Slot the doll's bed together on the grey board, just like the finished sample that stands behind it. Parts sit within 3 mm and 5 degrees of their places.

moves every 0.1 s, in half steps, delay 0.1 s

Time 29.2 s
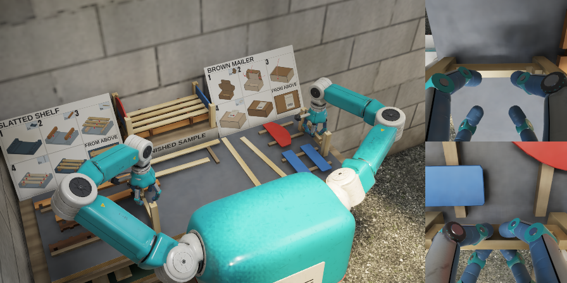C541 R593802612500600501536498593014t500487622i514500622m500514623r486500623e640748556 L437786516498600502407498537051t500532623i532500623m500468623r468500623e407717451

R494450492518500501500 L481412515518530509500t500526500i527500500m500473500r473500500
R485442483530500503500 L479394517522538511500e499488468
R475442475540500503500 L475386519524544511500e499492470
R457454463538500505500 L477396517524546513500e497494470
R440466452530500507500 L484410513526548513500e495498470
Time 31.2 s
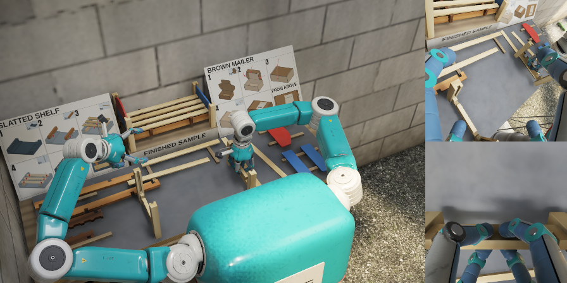C541 R517796554498600503534497594014t500487622i514500622m500514623r486500623e588748572 L431734517544558569551421533110t500562623i561500623m500439623r439500623e399730412

R492516494498500500500 L503482480524546511500
R498508498 L502486486518534509500
L502488490512522506500
L500492494506512504500
hold
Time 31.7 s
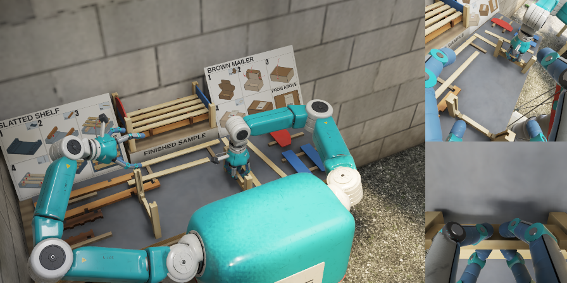C541 R514801552500600500535500594014t500487622i514500622m500514623r486500623e584752572 L432730512564550559564424495110t500562623i561500623m500439623r439500623e399730412

hold
hold
R502498496 L502498498
R502500494
R500500492
R498500490500502500500
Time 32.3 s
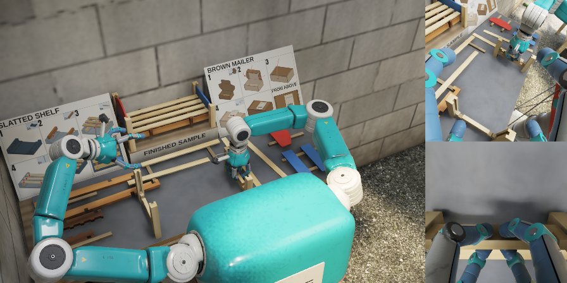C541 R514802551500600500534500594014t500487622i514500622m500514623r486500623e584752572 L432730512564550558564424494110t500562623i561500623m500439623r439500623e399730412

R498502490
R500502490
hold
R500500496
R500502498
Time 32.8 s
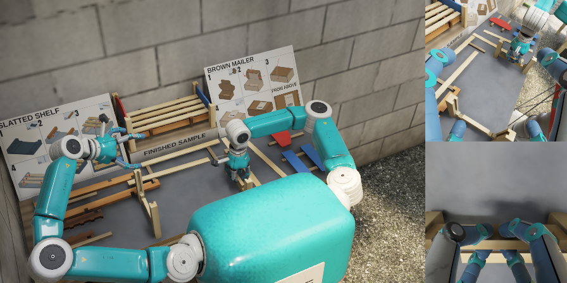C541 R514802550500600500535500594014t500487622i514500622m500514623r486500623e583752572 L432730512564550558565424494110t500562623i561500623m500439623r439500623e399730412

hold
hold
R500498498
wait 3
Rt500510495i484500491m500484491r516500491
Rt500501500i499500500m500499500r501500500
Rt500499500i501500500m500501500r499500500
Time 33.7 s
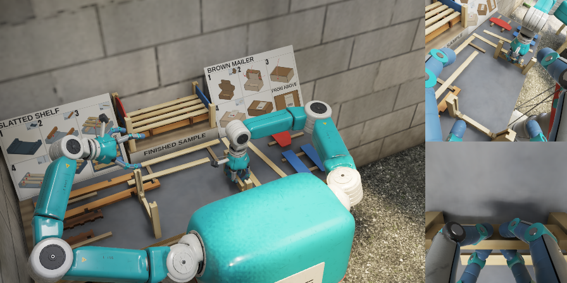C541 R514803549500600500535500594015t500486622i514500622m500514623r486500623e583753572 L432730512564550558565424494110t500562623i561500623m500439623r439500623e399730412

Rt500498500i503500500m500503500r498500500
Rt500497499i503500499m500503499r497500499
Rt500492499i508500499m500508499r492500499
Rt500485500i515500500m500514500r485500500
Rt500488500i512500500m500512500r488500500
Rt500494501i508500501m500507501
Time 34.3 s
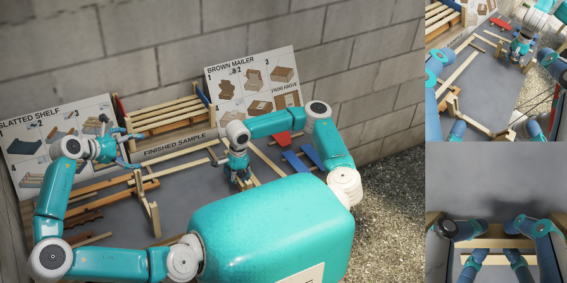C541 R514803549500600500535500594032t500477622i522500622m500522623r478500623e583753572 L432730512564550558565424494110t500562623i561500623m500439623r439500623e399730412

Rr498500500
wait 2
R502496500i499500500
R502492500
R500480498
R500466498
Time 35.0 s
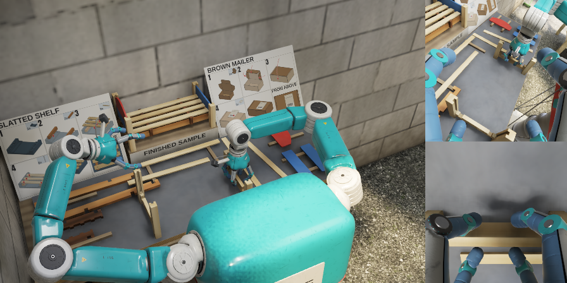C541 R514803550500600500535500594045t500471623i530500623m500530623r471500623e583752572 L432730512564550558565424494110t500562623i561500623m500439623r439500623e399730412

R500452498
R502444498
R502448498
R500460500
R500474500
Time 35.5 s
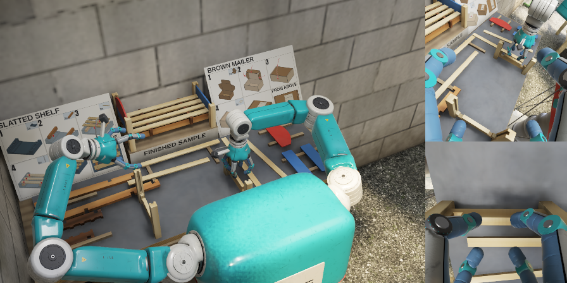C541 R514791549500600500535500594045t500471623i529500623m500530623r471500623e583746572 L432730512564550558565424494110t500562623i561500623m500439623r439500623e399730412

hold
hold
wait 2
L500498498
L498498496500498500500
L498500496
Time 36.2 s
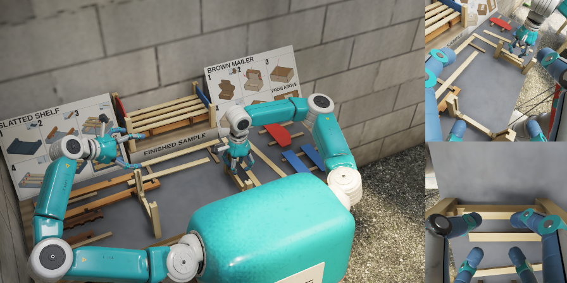C541 R514788549500600500535500594045t500471623i529500623m500530623r471500623e583744571 L432730512564550558565424494110t500562623i561500623m500439623r439500623e399730412

L496500494500498502500
L494502494498498504500
L494502492498498504500
L494502492498496502500
L492504490496496502500
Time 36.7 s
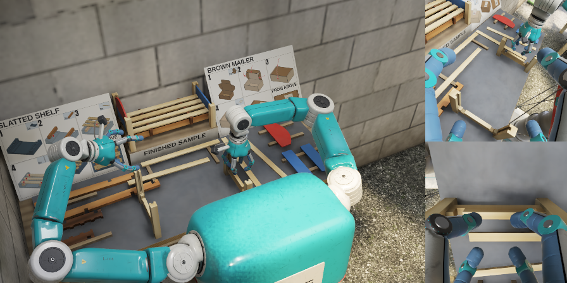C541 R514788549500600500535500594045t500471623i529500623m500530623r471500623e583745571 L431731510562552559566425497110t500562623i561500623m500439623r439500623e399731411

L490506490496496504500
L488506490496496504500
L488506488496494504500
L488508488496494504500
L486510490494494504500e494512496
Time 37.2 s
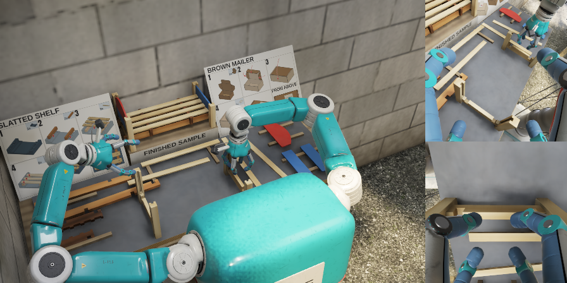C541 R514788549500600500535500594045t500471623i529500623m500530623r471500623e583745571 L427733508557556560568427503110t500562623i561500623m500439623r439500623e399732408

L486510490494494502500e494516498
L484510487494494504500e492522496
L484514487494494504500e494520496
L486514492494494502500e494516498
L488514494494492502500e494516500
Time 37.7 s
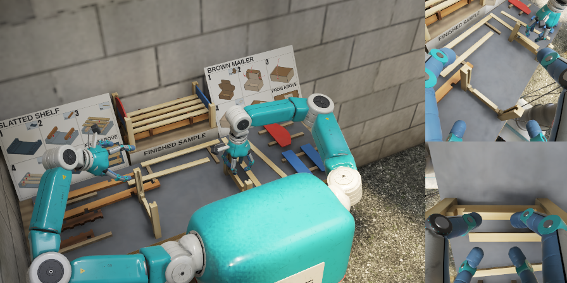C541 R514788549500600500535500594045t500471623i529500623m500530623r471500623e583745571 L423737505552561560570430511110t500562623i561500623m500439623r439500623e398736407

L490514494494494502500e492520502
L490516496492494502500e492520506
L492514498492496502500e492516510
L494516500492496504500e490518514
L498516502492496504500e490518514
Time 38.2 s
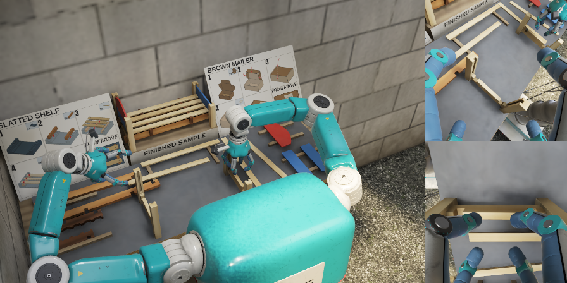C541 R514788549500600500535500594045t500471623i529500623m500530623r471500623e583745571 L420742504547566558571432520110t500562623i561500623m500439623r439500623e396741408

R500498498 L500518504492498502500e489518518
L502518508492498502500e489516522
L504516510492498504500e487518528
L508512512492498506500e489510528
L510512514492500508500e489510530
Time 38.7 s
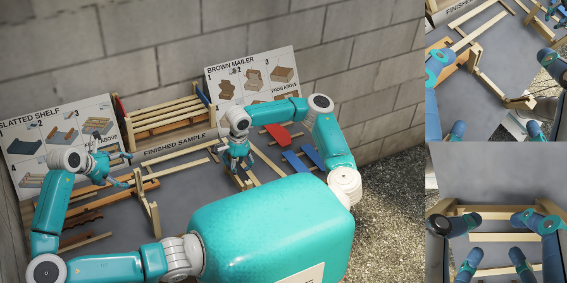C541 R514788549500600500535500594045t500471623i529500623m500530623r471500623e583744571 L419747506543572554572436527110t500562623i561500623m500439623r439500623e392746413

L511512516492500508500e491504532
L515510517492500508500e491504536
L517508517492500510500e493498536
L517506517492500512500e495492538
L517504517492500512500e497488536
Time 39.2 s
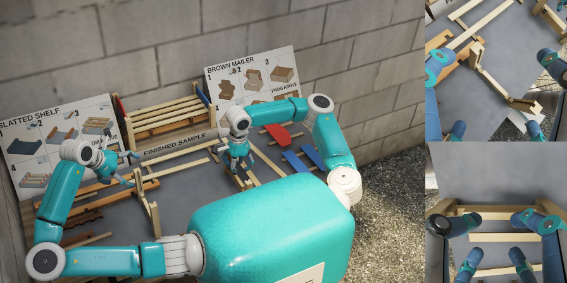C541 R514788549500600500535500594045t500471623i529500623m500530623r471500623e583745571 L422751510537579548576444533110t500562623i561500623m500439623r439500623e390746423

L517502517494500514500e497488534
L517500517494500514500e499484536
L518498515494498514500e501482536
L518496513493498516500e503478532
L516496513495498518500e505474530
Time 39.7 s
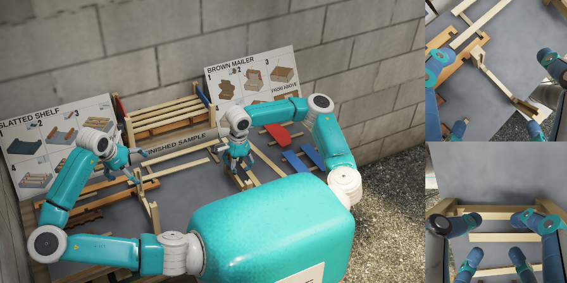C541 R514788549500600500535500594045t500471623i529500623m500530623r471500623e583744571 L426752515526586543582456538110t500562623i561500623m500439623r439500623e389742433

L516494511495498518500e507470528
L514492508497498518500e507474526
L512490508497496518500e509472526
L512490508497496516500e509470520
L510488506497496516500e509472518
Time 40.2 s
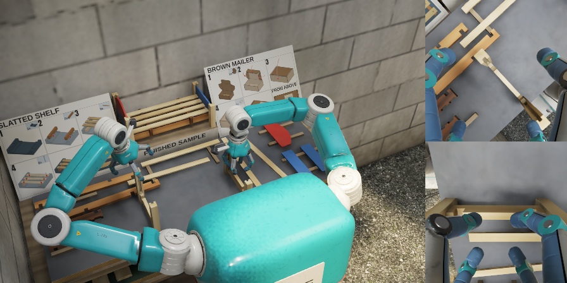C541 R514788549500600500535500594045t500471623i529500623m500530623r471500623e583745571 L429751518512591540586471541110t500562623i561500623m500439623r439500623e391735441

L508488504499496516500e511472516
L506488504499496516500e512472512
L506488502499496516500e510474510
L506488502502496514500e510476508
L504488502502496512500e510478506
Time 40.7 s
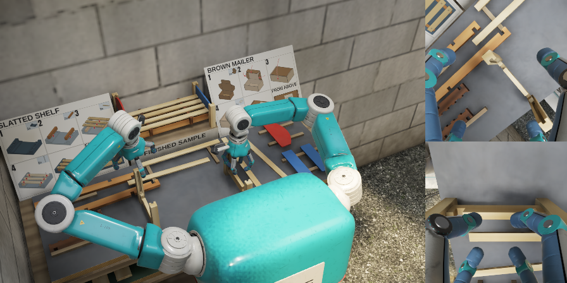C541 R514788549500600500535500594045t500471623i529500623m500530623r471500623e583744571 L431748520496592539588485545110t500562623i561500623m500439623r439500623e394727445

L502488500502496510500e508484506
L502488500502496510500e508484504
L502490500500498508500e508484504
L502492498500498508500e506488502
L500494498e504492502
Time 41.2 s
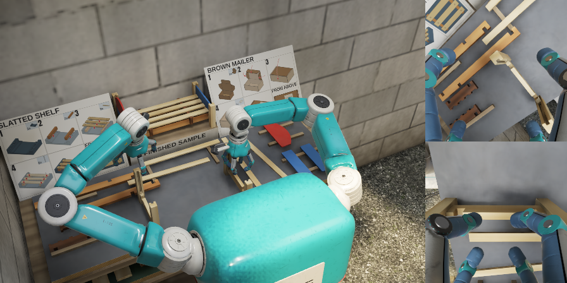C541 R514788549500600500535500594045t500471623i529500623m500530623r471500623e583745571 L431746520486591539587493548110t500562623i561500623m500439623r439500623e397722447

hold
L500496498500500502500
hold
hold
R500494498500492500500 L492504508502494498500t500489500i494500500m500507500r507500500
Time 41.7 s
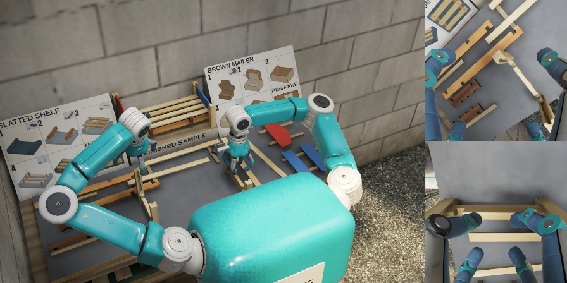C541 R514788549500600500535500594045t500471623i529500623m500530623r471500623e583744571 L431746520484591539587495548110t500562623i561500623m500439623r439500623e397721447

R498490498498482502500 L481514521502486496500t500484500i489500500m500513500r512500500
R494484498496468504500 L465524539502476492500i489500500m500513500r512500500
R492482498496456506500 L450528552504468488500t500494500i489500500m500513500r512500500
R492478498496446506500 L440540562504462486500i489500500m500512500r512500500
R492476498494442506500 L438550564504460486500t500499500i489500500m500505500r511500500
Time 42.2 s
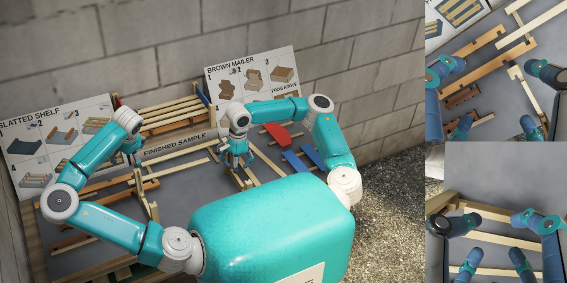C541 R512785549497600497508503600045t500471623i529500623m500530623r471500623e583745571 L421752530483591537575487565080t500547623i549500623m500453623r452500623e396724450

R490474498494440506500 L444566560504462486500t500496500i495500500m500505500r505500500e497524528
R490474498494438508500 L452578550504468488500t500493500i495500500m500504500r504500500
R490474496494438508500 L461590541504474492500t500499500i495500500m500505500r505500500
R490474496496438508500e488496498 L465598535502478492500t500492499i483500497m500516497r516500497
R490476496496438510500e496478496 L471594531502480492500t500497499i496500499m500504499r504500499
